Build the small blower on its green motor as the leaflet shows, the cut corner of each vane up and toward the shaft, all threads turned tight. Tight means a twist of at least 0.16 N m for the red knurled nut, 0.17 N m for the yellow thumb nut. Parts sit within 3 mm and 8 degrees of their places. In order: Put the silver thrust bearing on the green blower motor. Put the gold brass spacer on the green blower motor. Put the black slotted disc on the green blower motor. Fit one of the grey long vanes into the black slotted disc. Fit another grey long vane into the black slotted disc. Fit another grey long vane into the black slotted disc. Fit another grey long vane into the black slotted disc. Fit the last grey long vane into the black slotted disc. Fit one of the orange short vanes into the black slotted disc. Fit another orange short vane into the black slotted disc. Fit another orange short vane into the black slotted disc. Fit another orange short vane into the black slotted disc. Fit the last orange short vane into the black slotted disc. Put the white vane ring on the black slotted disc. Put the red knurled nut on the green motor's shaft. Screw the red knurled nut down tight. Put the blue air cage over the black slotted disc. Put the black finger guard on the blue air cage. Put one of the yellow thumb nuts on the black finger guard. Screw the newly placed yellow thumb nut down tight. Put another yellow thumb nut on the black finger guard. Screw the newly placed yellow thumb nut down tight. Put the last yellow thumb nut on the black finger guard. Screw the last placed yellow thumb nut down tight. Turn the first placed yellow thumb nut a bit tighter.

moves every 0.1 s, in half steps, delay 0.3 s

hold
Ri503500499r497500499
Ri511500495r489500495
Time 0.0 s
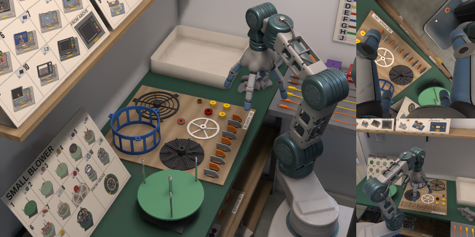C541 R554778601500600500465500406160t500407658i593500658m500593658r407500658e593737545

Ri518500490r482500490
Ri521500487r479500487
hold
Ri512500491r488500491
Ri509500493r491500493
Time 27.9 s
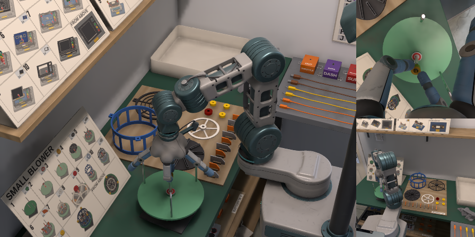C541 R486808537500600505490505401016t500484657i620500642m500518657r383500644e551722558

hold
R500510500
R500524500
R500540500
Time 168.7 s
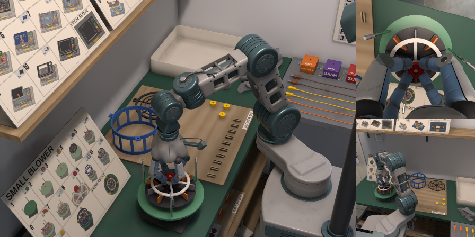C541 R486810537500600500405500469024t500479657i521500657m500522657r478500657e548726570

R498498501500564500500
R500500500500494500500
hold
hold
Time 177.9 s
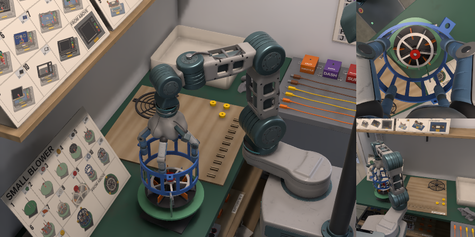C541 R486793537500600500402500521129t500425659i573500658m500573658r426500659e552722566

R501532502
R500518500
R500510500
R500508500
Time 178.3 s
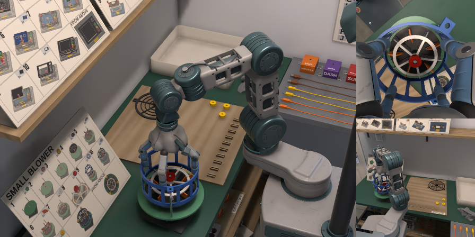C541 R486803537500600500402500521129t500425659i573500659m500573658r426500659e550722566

R500508500
R500508500
R500506500
hold
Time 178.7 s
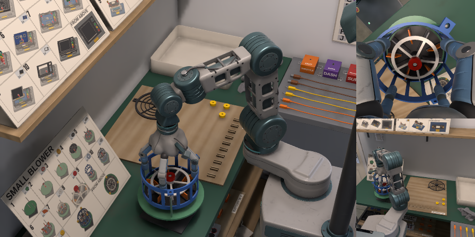C541 R486804537500600500402500521129t500425659i573500659m500573658r426500659e550722566

hold
R500508500
R501516502
R501520502
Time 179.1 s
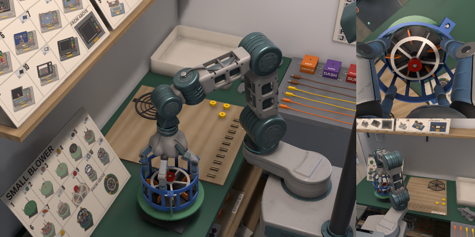C541 R486805537500600500402500521129t500425659i573500659m500573658r426500659e550722566

R500518500t500484495i523500493m500522493r478500492
Rt500502498i505500498m500505498r500500498
R500502500t500506499i500500499m500499499r505500499
Rt500503500i498500500m500497500r504500500
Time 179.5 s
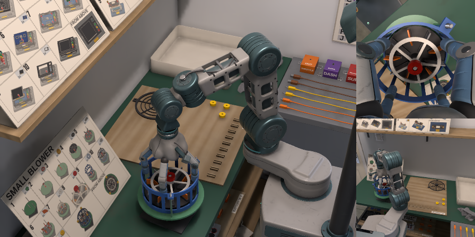C541 R486809537500600500402500521128t500425659i573500659m500573658r426500659e549722565

Rt500505500i496500500m500495500r505500500
hold
Ri496500500
Rt500503500i497500500m500496500r504500500
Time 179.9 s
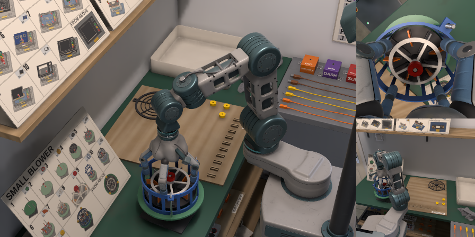C541 R486809537500600500402500521122t500430658i572500658m500570658r430500657e549722565

R500498500t500501500m500499500r501500500
R500482500
R498464505t500506500i495500500m500494500r506500500
R497450527t500512500i489500500m500488500r512500500
R494446554t500512500i489500500m500488500r512500500
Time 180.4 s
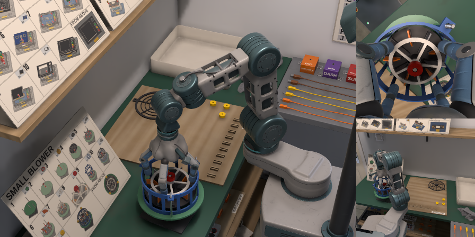C541 R486808537500600500402500521115t500433657i568500658m500567657r433500657e549722565

R490458588t500512500i489500500m500488500r512500500
R486476614t500512500i488500500m500488500r512500500
R483492624500498500500t500512500i488500500m500488500r512500500
R484502626500496500500t500512500i488500500m500488500r512500500
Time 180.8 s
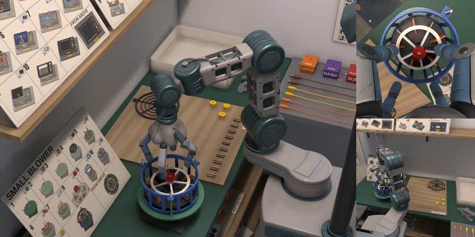C541 R485798548500600500402500521089t500447657i557500658m500555658r445500657e553722569

R484512626502496499500t500512500i487500500m500488500r512500500
R484518626503496501500t500512500i487500500m500488500r512500500
R483524624503496501500t500505500i487500500m500489500r511500500
R484526623501496502500t500504500i494500500m500494500r505500500
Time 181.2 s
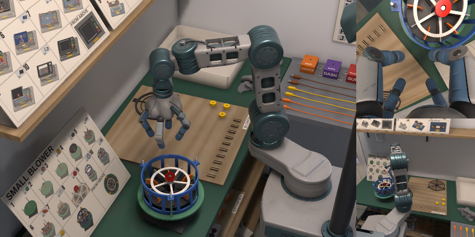C541 R481798578500600499402500518055t500465657i540500658m500538658r462500658e553723576

R483530622501496502500i497500499m500498499r502500499
R483534622503496501500t500506499i494500498m500494498r506500498
R482536623503496501500t500501499i496500499m500497499r503500499
R482536623501496502500t500503498i492500497m500493498r507500498
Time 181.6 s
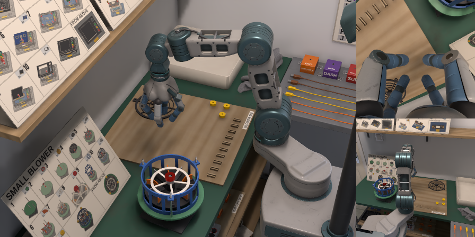C541 R478804605500600499401500515041t500470657i531500658m500531657r469500657e547725585

R482534623501496502500t500498501i501500501m500502501r499500501
R482534623503496501500
R481536621503496501500
R482538620r498500501
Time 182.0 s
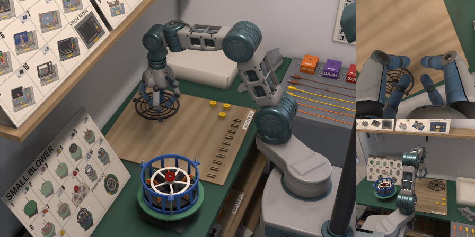C541 R475810628500600499401500512034t500473656i526500656m500526656r474500656e538732597

R483548617501498502500i501500500
R482560607
R484574582
R487582555
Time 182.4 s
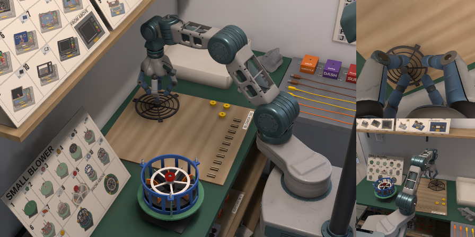C541 R472818654500600499401500510040t500471658i529500658m500529657r471500657e529745611

R492570527
R492552507
R495526498
hold
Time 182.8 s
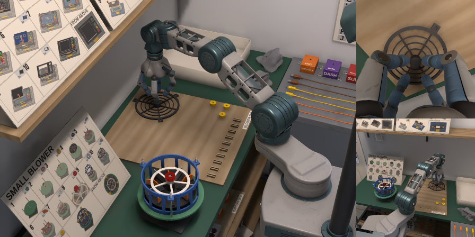C541 R470835668500600499400500510040t500471658i529500657m500529657r471500658e523760620

R499500498
R499500498
hold
hold
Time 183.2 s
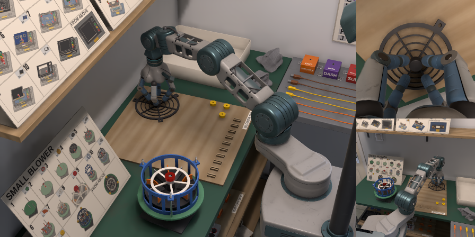C541 R470837668500600500401500510040t500471658i529500657m500529657r471500657e523761620

R499500498
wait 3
R500510500
R500520500
R498524501500498500500
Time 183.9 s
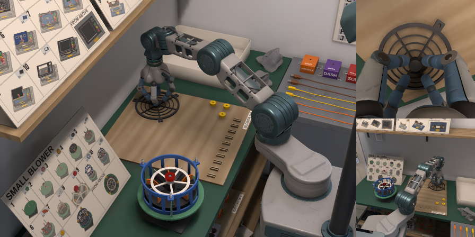C541 R469838667500600500400500510040t500471658i529500657m500529657r471500657e523761620

R498522501
R500514500
Rt500506500i495500500m500495500r505500500
hold
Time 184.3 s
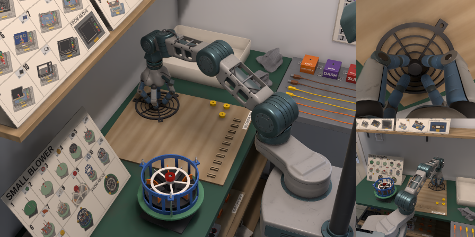C541 R469842668500600500400500509040t500471658i529500657m500529657r471500657e522763621

Rt500506500i495500500m500495500r505500500
Rt500506500i495500500m500495500r505500500
Rt500501500i495500500m500495500r505500500
Ri495500500m500499500r501500500
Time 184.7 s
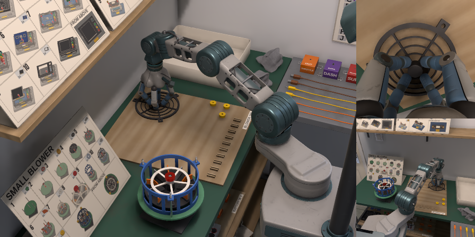C541 R469843668500600500400500509030t500476658i525500657m500525657r475500658e522763621

Rt500503499i498500499m500497499r503500499
Rt500508498i494500497m500493497r508500497
Rt500510496i490500495m500488495r513500494
hold
R500498500i490500495
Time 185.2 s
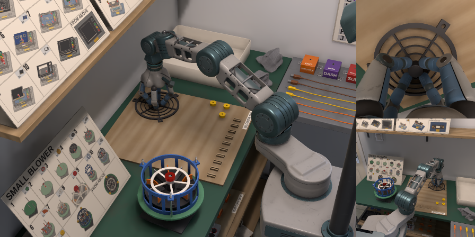C541 R469843668500600500400500509026t500478658i522500658m500523658r477500658e522763620

R499482498m500489495r511500495
R501462490e511482496
R505442460
R512428431
R512424404500502500500
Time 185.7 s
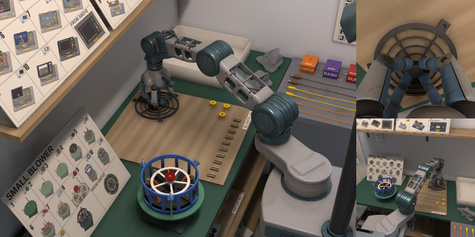C541 R469840667500600500400500509024t500480658i521500657m500523658r478500658e523761620

R515428388
R517434383499504498500
R518438380499504498500
R517440378499504498500
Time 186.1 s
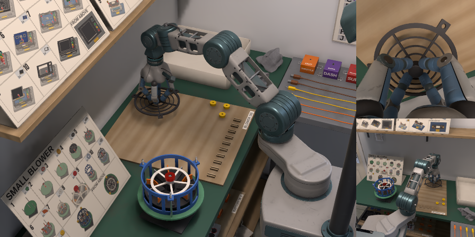C541 R472824648499600501400499510024t500480658i521500657m500523658r478500658e531742608

R517442378497504499500
R517446376497504499500
R516448374498504497500
R516450374498504497500
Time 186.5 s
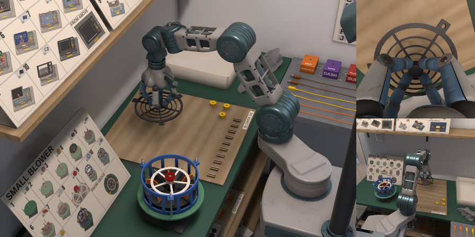C541 R475813626499600501401499513024t500480658i521500657m500523658r478500658e540730594

R516452374499504498500
R518456373497504499500e534486463
R517458371497504499500e528490468
R517464371499504498500
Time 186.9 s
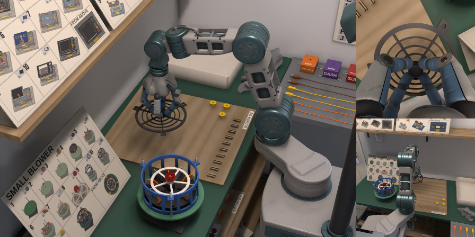C541 R478802599499600501401499516024t500480658i521500657m500523658r478500658e549724581

R515470368499504498500
R516478365499504498500
R518484368499504498500
R517500376
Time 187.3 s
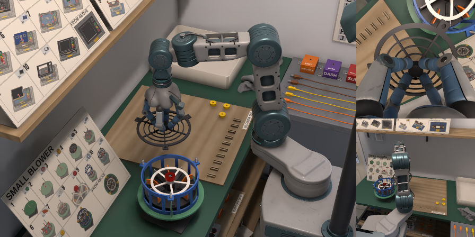C541 R482793572499600501402499519024t500480658i521500657m500523658r478500658e554722574

R514514389
R509526426
R505530463
R502520487
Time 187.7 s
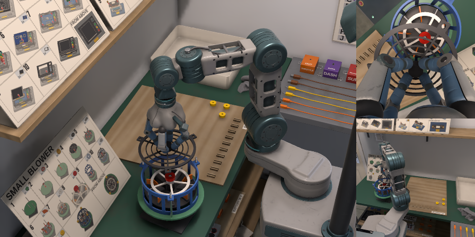C541 R485792544500600501402500521024t500480658i521500657m500523658r478500658e553722567

R501506497498500501500
hold
hold
hold
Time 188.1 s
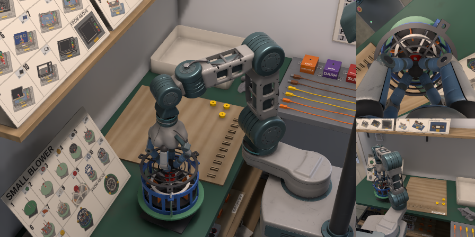C541 R486797536500600501402500521024t500480658i521500657m500523658r478500658e552722565

hold
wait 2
R502504499
R502508499500502500500
R502508499
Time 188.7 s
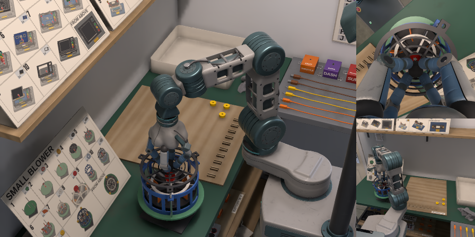C541 R486797537500600500402500521024t500480658i521500657m500523658r478500658e552722565

R500508500
R500506500
R500506500
R500508500
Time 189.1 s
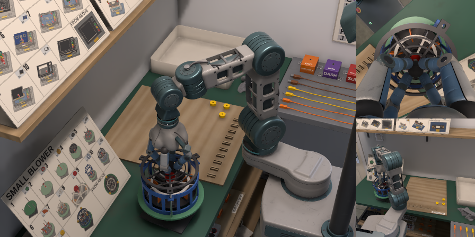C541 R486798537500600500402500522024t500480658i521500657m500523658r478500658e552722565

R500508500t500507497m499488494
hold
hold
R500500500
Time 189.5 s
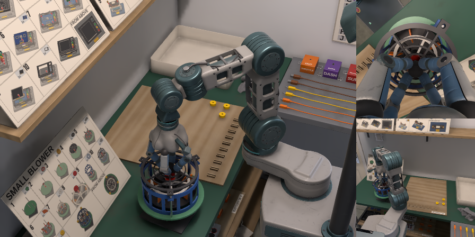C541 R486800536500600500402500522024t500479658i521500657m500523657r478500658e551722565

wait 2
R500506500
R500514500
R500516500
R500514500t500505498i493500497m499491496r509500496
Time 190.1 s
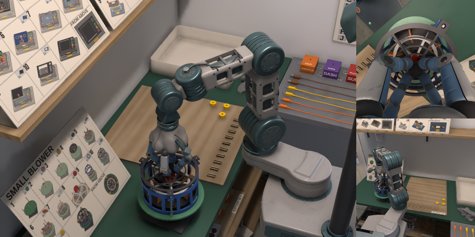C541 R486801536500600500402500522024t500479658i521500657m500523657r478500658e551722565

R500510500t500502499i498500499m500497499r503500499
Rt500499500i501500500m500501500r499500500
Rt500497500i503500500m500503500r497500500
Rt500495500i505500500m500505500r495500500
